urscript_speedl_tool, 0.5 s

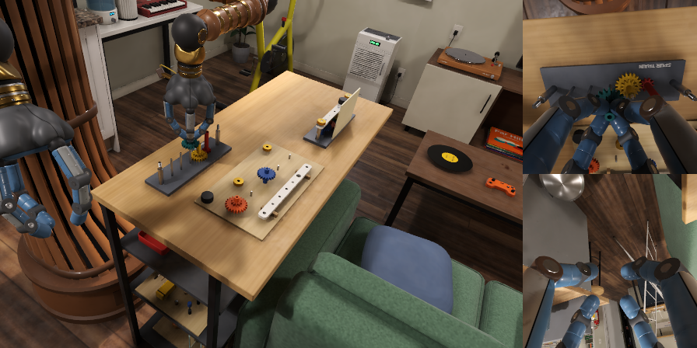R -271 455 397, 38 82 -43, 85 -49 -19, 49, tips 0 -35 179, 34 0 179, 0 34 179, -34 0 179. L -135 582 853, 0 100 -1, -15 1 99, 8, tips 0 14 179, 15 0 178, 0 -13 179, -13 0 179. Camera 703, 7 64 77, 99 -11 0

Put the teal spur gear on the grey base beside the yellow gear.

speedl(in_tool([0.000, 0.001, 0.000, 0.00, 0.00, 0.00]), a=5) # right
rq_move(191) # right
set_thumb([0.000, 0.000, 0.000]) # right
set_index([0.000, 0.000, 0.000]) # right
set_middle([0.000, 0.000, 0.000]) # right
set_ring([0.000, 0.000, 0.000]) # right
speedl(in_tool([0.000, 0.000, 0.097, 0.00, 0.00, 0.00]), a=5) # left
rq_move(255) # left
set_thumb([0.000, 0.000, 0.000]) # left
set_index([0.000, 0.000, 0.000]) # left
set_middle([0.000, 0.000, 0.000]) # left
set_ring([0.000, 0.000, 0.000]) # left
